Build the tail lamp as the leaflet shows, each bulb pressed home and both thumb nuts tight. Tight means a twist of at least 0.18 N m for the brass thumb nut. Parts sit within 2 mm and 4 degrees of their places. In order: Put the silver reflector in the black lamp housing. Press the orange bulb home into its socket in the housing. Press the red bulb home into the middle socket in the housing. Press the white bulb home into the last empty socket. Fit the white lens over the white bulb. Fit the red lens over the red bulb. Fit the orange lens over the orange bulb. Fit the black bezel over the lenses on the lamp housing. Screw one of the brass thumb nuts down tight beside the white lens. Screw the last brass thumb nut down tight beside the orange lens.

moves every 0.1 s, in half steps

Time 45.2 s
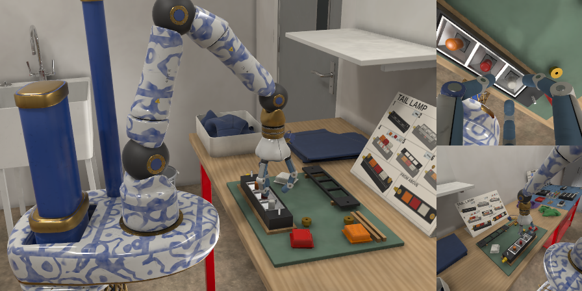C522 R532645541500600498538498408053t500465647i529517647m471517646e474528523

R533492595501466502500i505503500
R533498601502462499500
R534500603504460498500
R534500603502460499500
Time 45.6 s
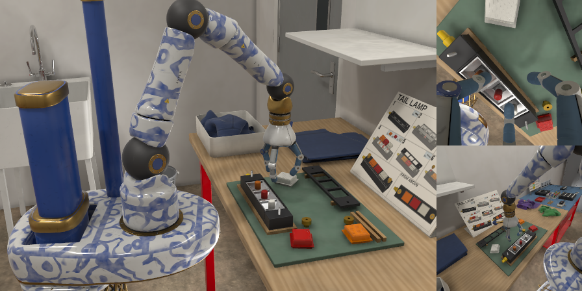C522 R539644562500600499562499421063t500460647i534520647m466520646e481533532

R534504603502460499500
R533508601502460499500
R528522584502468499500
R522536564502478499500
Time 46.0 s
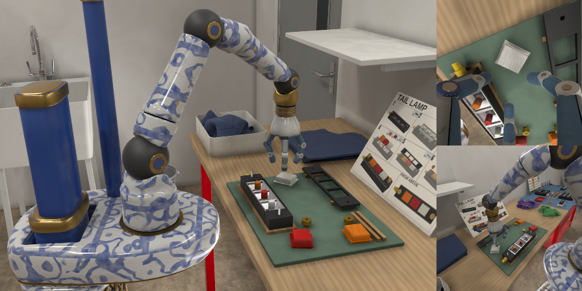C522 R546647583500600499581499441063t500460647i534520647m466520646e490541543

R514540540504488498500
R507536517
R502522504
R500508500
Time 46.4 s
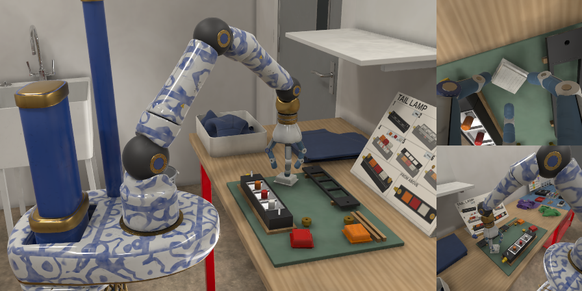C522 R548654589500600500584500446063t500460647i534520647m466520646e494545547

hold
hold
R500516500
R500532500498502501500
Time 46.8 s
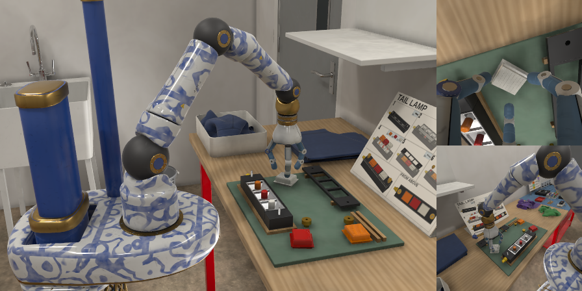C522 R548655588500600500584500445063t500460647i534520647m466520646e495546548

R500532500
R500522500500500500500
R499512498
hold
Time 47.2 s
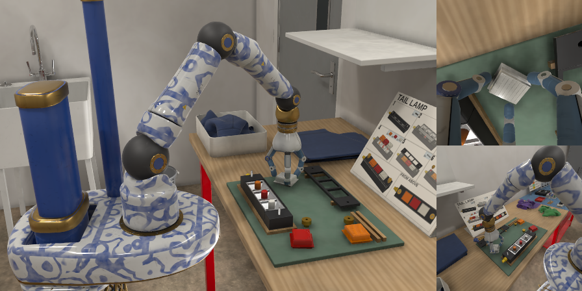C522 R548661588500600499584500445063t500460647i534520647m466520646e496548549

R500500500
hold
Rt500503500i498498500m502499500
Rt500509500i493496500m507496500
Rt500506500i496497500m504498500
Rt500504499i494497499m506497499
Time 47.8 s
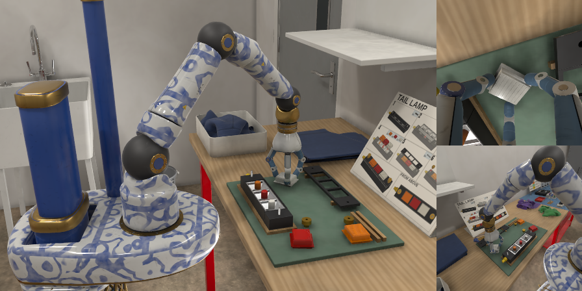C522 R548661588500600499584500445052t500467647i530517647m470517646e496548549

Rt500502500i498499500m501500500
Rt500505500i499500500
Rt500504499i495497499m504498499
Rt500507497i489494496m510494497
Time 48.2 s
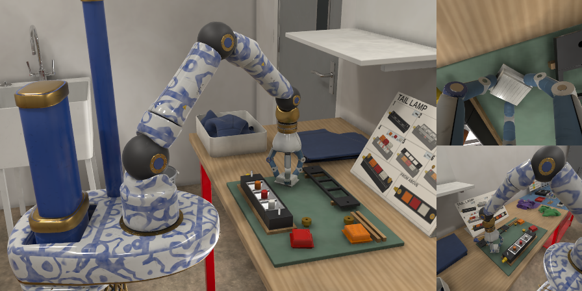C522 R548661588500600499584500445049t500470647i529517647m471517646e496548549

R500496500t500509496i485491494m515491495
R500484500i486493495m514493495
R499466498
R496438484500502500500t500508498
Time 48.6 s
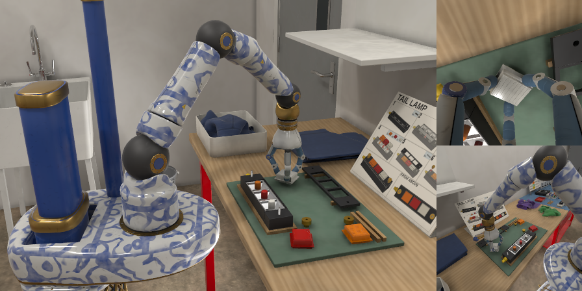C522 R548657588500600500584500445046t500471645i527515646m472515646e495546548

R490420465500508500500
R479430433500524500500
R470452406500542500500
R464474392499550503500
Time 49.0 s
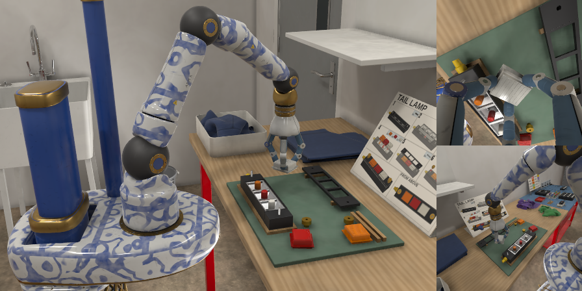C522 R544643575501600500573499432046t500471646i527515646m472515646e485536538

R463490383499554503500
R462498382498554501500
R463500383498552501500
R466504393499546503500i486495496m514495496
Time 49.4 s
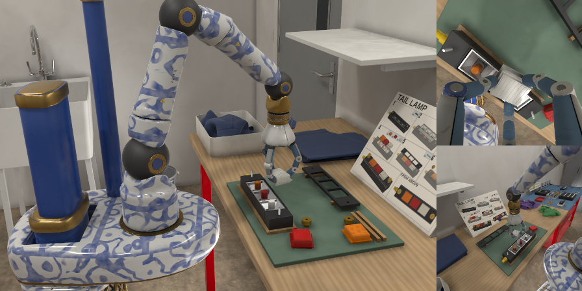C522 R536642550501600500541500409046t500471646i527515646m472515646e475529526

R470510406499538503500
R480518435498524501500
R488526466498510501500
R497520486
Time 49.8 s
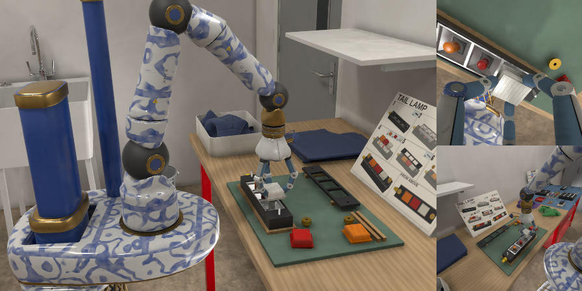C522 R531645536500600500524501403046t500472646i528516646m472516646e472528521

hold
R499500498498500501500
hold
hold
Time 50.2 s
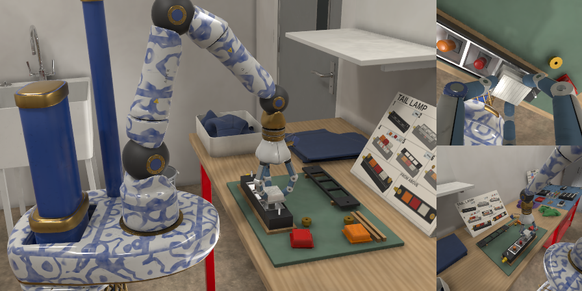C522 R531646535499600500523500403046t500472646i528516646m472516646e473528521

R499512503497498499500
R498522505i485495495m515494495
R498524505497498499500
R499522503
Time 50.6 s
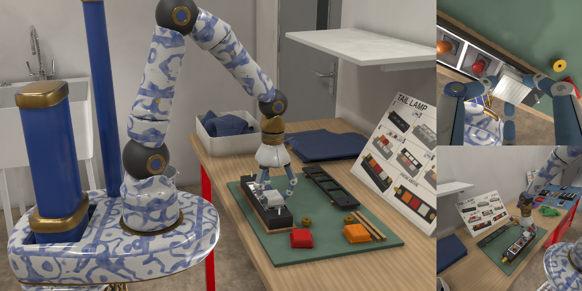C522 R531650536500600498525498403046t500472646i527516646m472516646e475529523

R498518501
R500512500
R500506500
hold
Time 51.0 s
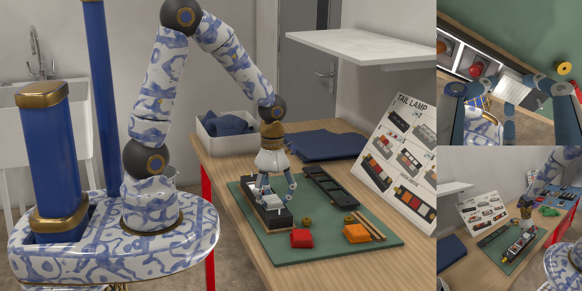C522 R531653536500600498525498403046t500472646i527516646m472516646e477530525

hold
Rt500505498i488496496m512496496
Rt500502499i496499499m504499499
Rt500499500i501500500m499500500
Rt500499500i501501500m499500500
Rt500498500i501501500m499501500
Rt500497500i502501500m498501500
Rt500493500i505503500m495503500
Rt500492500i505503500m494503500
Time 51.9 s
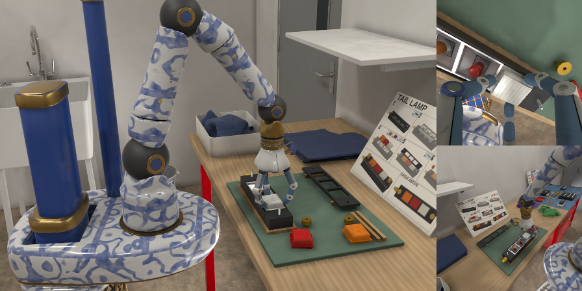C522 R531653536500600498525498403055t500467646i531518646m468518646e477530525

Ri503502500m497502500
hold
R500496500t500498500
R501474497
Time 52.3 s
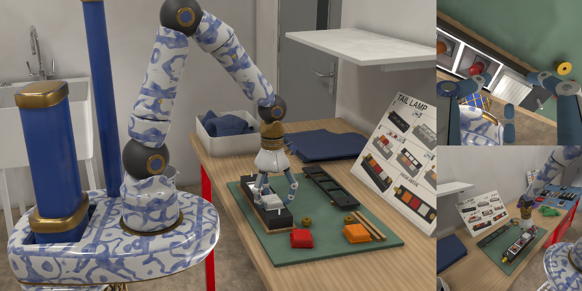C522 R531653536500600498525498403063t500461646i534520646m465520646e477530524

R504452490500502500500
R521458452500512500500
R539476412503524501500
R548492391503532501500
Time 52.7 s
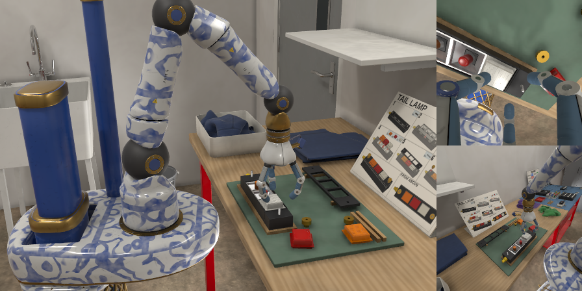C522 R535645526500600499516499401064t500460646i534520646m465520646e474528520

R547504390500534500500
R544522402500528500500
R536538420500522500500
R523542451499514498500
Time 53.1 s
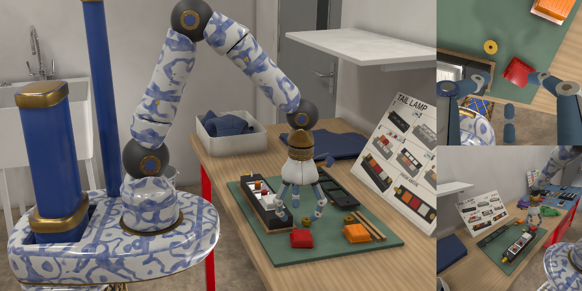C522 R545649505499600500495500400064t500460646i534520646m465520646e485532518

R509538479
R502522495
R500508500
hold
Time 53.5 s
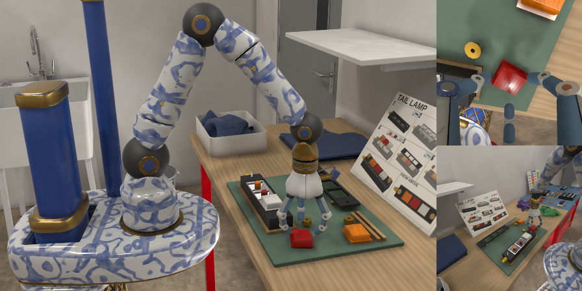C522 R546654503500600500492500400064t500460646i534520646m465520646e490534518

R500500500
R500502500
R499516498
R499528498
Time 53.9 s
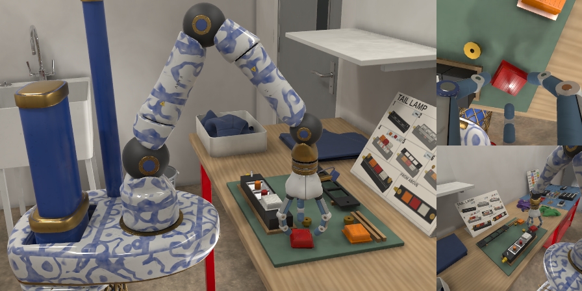C522 R546656502500600499492499400064t500460646i534520646m465520646e491534518

R500528500
R498522501
R500512500
R500504500
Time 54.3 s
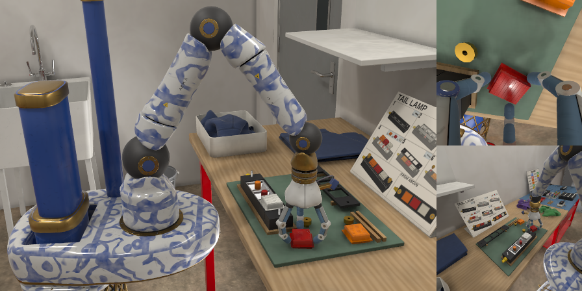C522 R546661502500600499492499400064t500460646i534520646m465520646e494536518

hold
hold
Rt500504500i496497500m504497500
Rt500510501i491494501m509495501
Rt500511500i491494500m510494500
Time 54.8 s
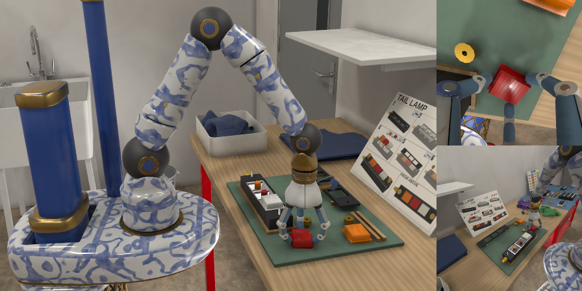C522 R546661502500600499492499400055t500464646i531518647m469518646e494536518

Rt500501500i497498499m503498499
Rt500503498i493496497m507496497
Rt500508497i487493495m512493495
R500492500t500510497i486493495m513493495
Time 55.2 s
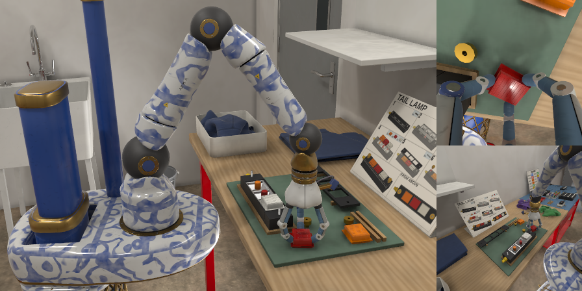C522 R546661502500600499492499400048t500468646i528515646m472515646e494536518

R500478500m513494496
R498456505
R493432516
R484426539500494500500
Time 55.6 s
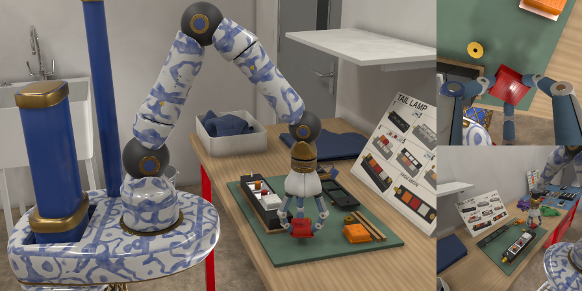C522 R545652504500600499493500400047t500468646i527515646m472515646e487533518

R473436570500486500500
R464458595498480501500
R459480606498478501500
R458494608501476502500
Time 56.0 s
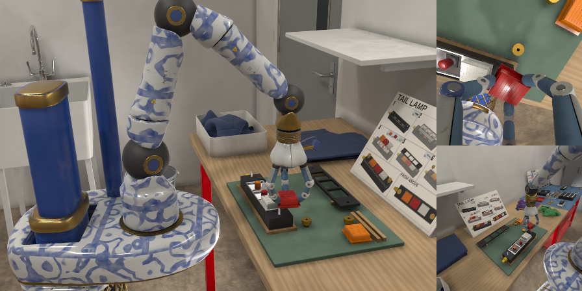C522 R538642523501600498506498400047t500468646i528515646m472515646e474528519

R458498608503476501500
R460502603503480501500
R465506593501482502500
R473514572501486502500
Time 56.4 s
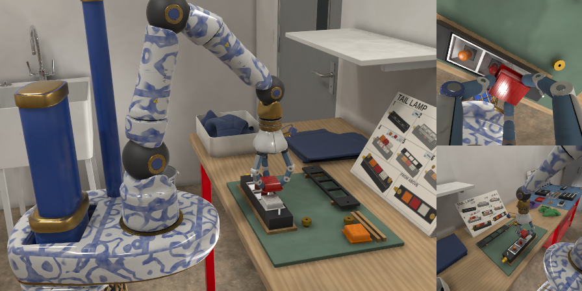C522 R529642544501600499521499402047t500468646i528515646m472515646e470527522

R485522543
R495522519
R498512505
hold
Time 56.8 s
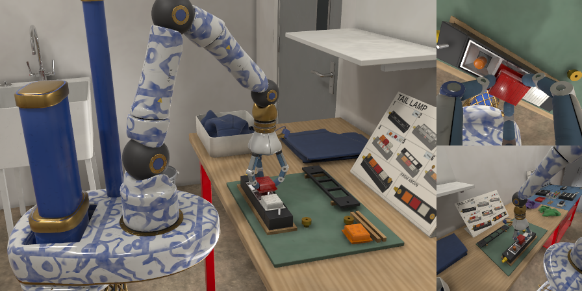C522 R527646551500600499524499403047t500468646i528515646m472515646e472528525

hold
hold
R502512499502500499500
R502524499504500498500
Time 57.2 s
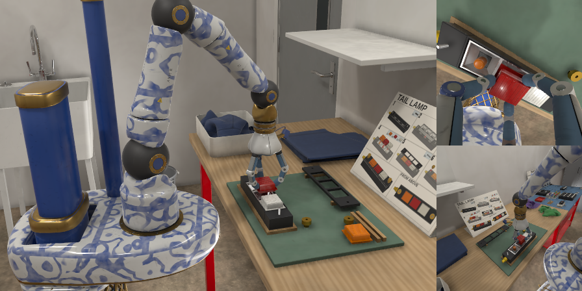C522 R527647550500600500524500403047t500468646i528515646m472515646e473529526

R502524499
R500520500
R500516500
R500514500
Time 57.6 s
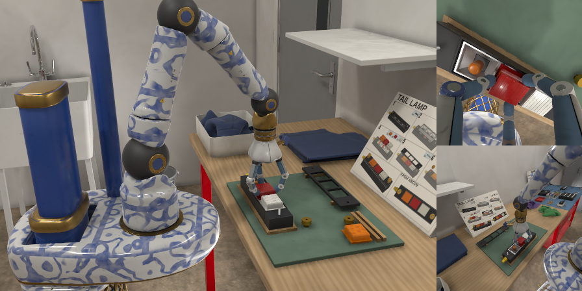C522 R528652550501600501524501403047t500468646i528515646m472515646e476530527

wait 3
Rt500504499i493497498m507497498
Rt500499500i499500500m500499500
Ri501500500m499500500
Rt500499500i501501500m499501500
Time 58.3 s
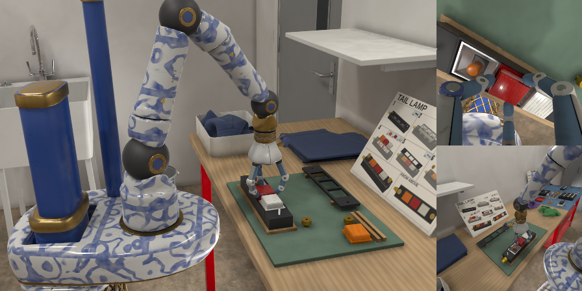C522 R528653550501600501524501403051t500467646i529516646m470516646e476530528

Rt500498500i502501500m499502500
Rt500497500i502501500m498502500
Rt500495500i505503500m496503500
Ri504503500
hold
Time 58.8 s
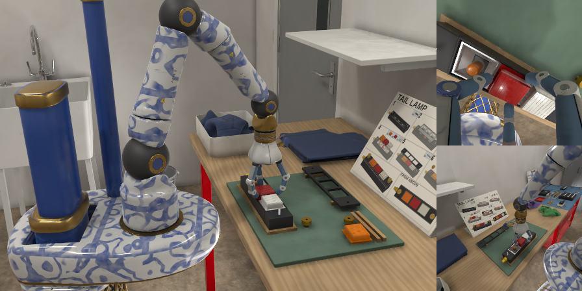C522 R528653550501600501524501403060t500462646i533518646m467519646e476530528

Rt500498500
R500490500i501501500
R500474500
R499466498
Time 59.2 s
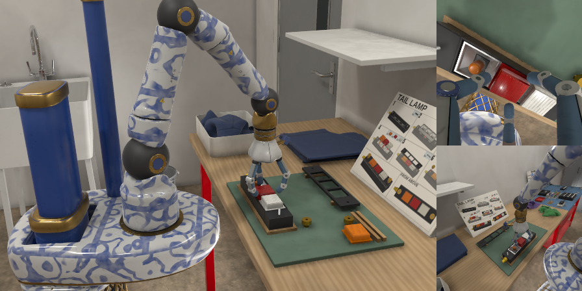C522 R528650551501600501524501403063t500460646i534520646m466519646e475529527

R499466498
R500476500m500501500
hold
hold
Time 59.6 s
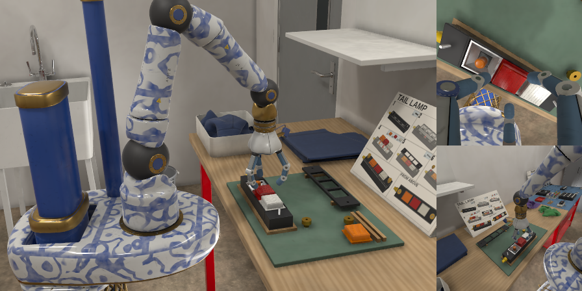C522 R528645550501600501524501403064t500460646i535520646m466520646e472528524

hold
Rt500503502i504503500m495503500
Rt500505501
Rt500508500
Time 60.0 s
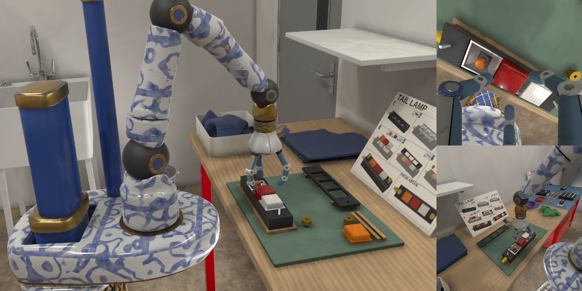C522 R528645550501600501524501403067t500464647i538522646m462522646e472528524

Rt500509499i502501500
Rt500509499
Rt500508498
Rt500508498
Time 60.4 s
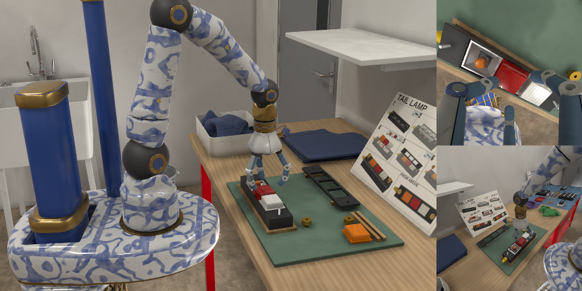C522 R528645550501600501524501403061t500475645i539523646m461523646e472528524

Rt500508498
Rt500507499
Rt500507499
Rt500507498
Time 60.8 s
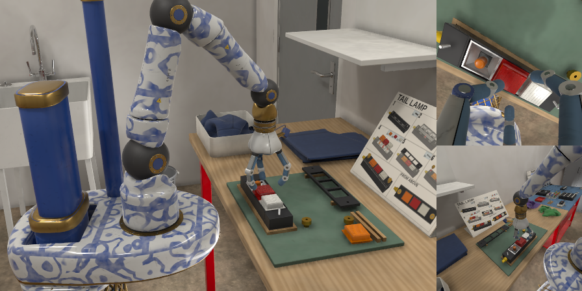C522 R528645550501600501524501403054t500484644i539523646m461523646e472528524

Rt500507498
R502496499t500511496
R511482491500502500500t500510496
R527472480500508500500t500510496
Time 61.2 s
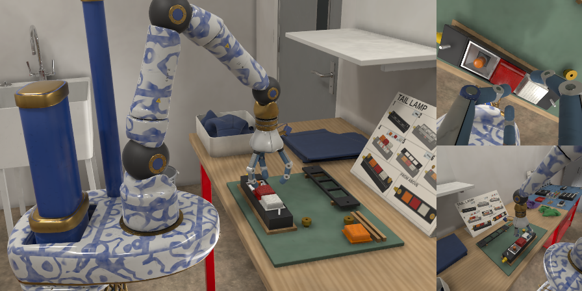C522 R529643549501600501523501403047t500496639i539523646m461523646e471528524

R553478461501532502500t500510496
R576490443501558502500t500510496
R589498433499574503500t500510495
R590500430498580501500t500510494
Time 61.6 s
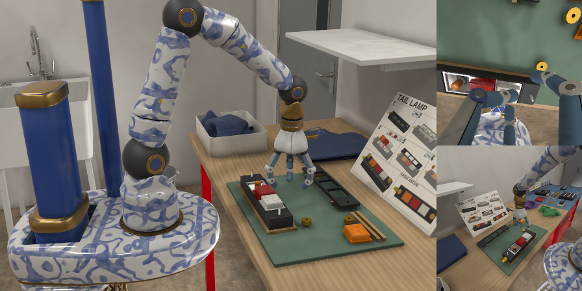C522 R546641537499600501479501402050t500509634i539523646m461523646e479530525

R591500432498582501500t500507494
R591500432500584500500t500505494e563532522
R591500432497584499500t500500498e567538520
R591500432497584499500t500499499e568544513
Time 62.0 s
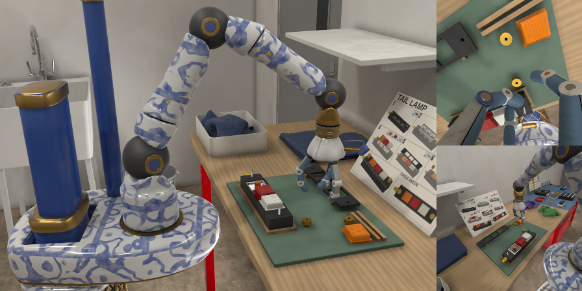C522 R565641522499600500426499433053t500514628i539523646m461523646e493537529

R591504432497582499500
R587510434499580498500t500500498
R573528446499562498500t500501498
R554542458499538498500t500501497
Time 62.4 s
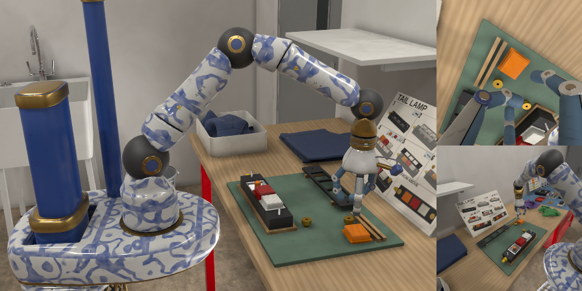C522 R582645509499600500402499479053t500514626i539523646m461523646e509549529

R531544476499518498500t500501497
R513538490t500501497
R504522498t500502497
Rt500502497
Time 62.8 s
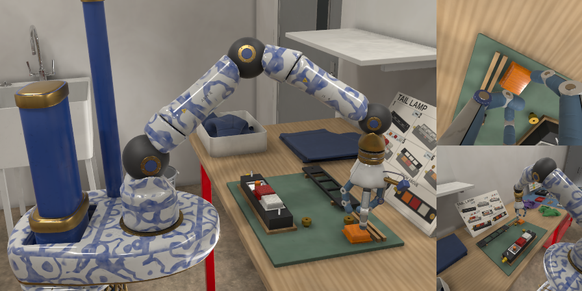C522 R585652507499600500401499484055t500516622i539523646m461523646e515555528

R498500501500500500500t500502497
hold
R500502500
R500512500t500500501
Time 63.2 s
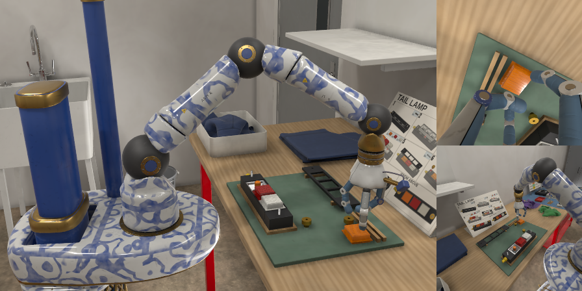C522 R585652507499600500401499484056t500518620i539523646m461523646e515555528

R498524501499500498500
R498530501
R498530501t500499499
R499526498t500499499
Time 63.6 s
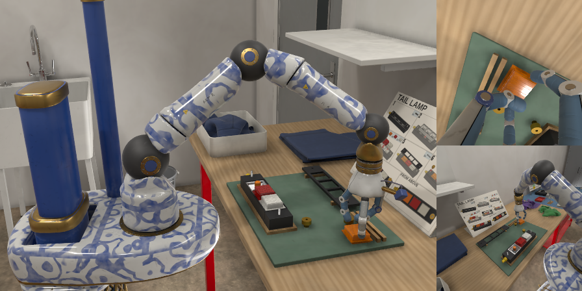C522 R585659507500600500401500484055t500517620i539523646m461523646e516557529

R500518500
R500508500t500500498
hold
Rt500501498
hold
Ri493496501m506496501
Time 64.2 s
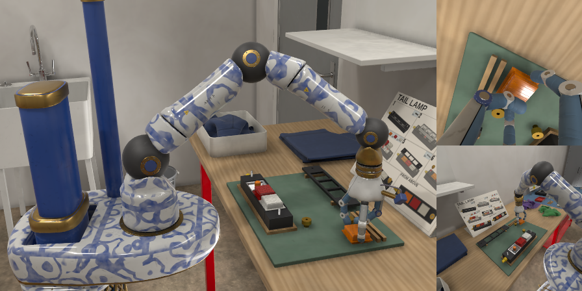C522 R585660507500600500401500484055t500517618i539523646m461523646e517558529

Ri496497502m504497502
Rt500500501i495497502m504497502
Ri494496501m505497501
Rt500500502i493496500m507496500
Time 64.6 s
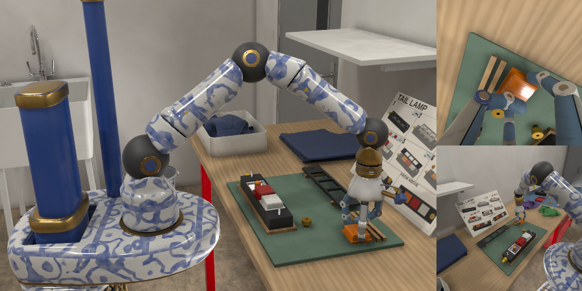C522 R585660507500600500401500484047t500518618i533519649m466519648e517558529

Ri492496499m507496500
Rt500500502i491496498m508497499
hold
Rt500499499i491498499
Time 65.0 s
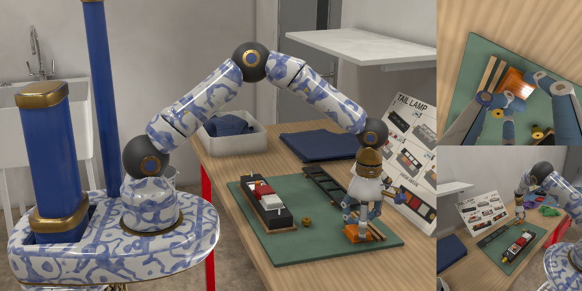C522 R585660507500600500401500484044t500517621i532516648m467517649e517558529

Rt500499499
Ri492499499
Rt500500498m508499499
hold
R500498500
R500488500
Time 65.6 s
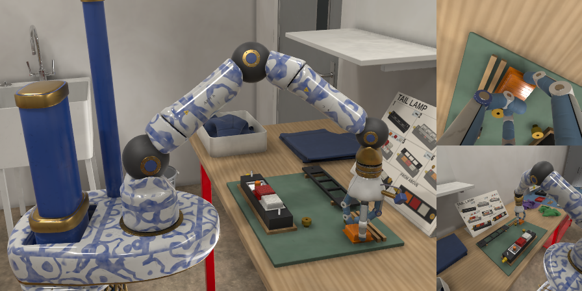C522 R585660507500600500401500484043t500517617i531516649m467517649e517558529

R500472500
R496448500
R488436496498498501500
R474466494
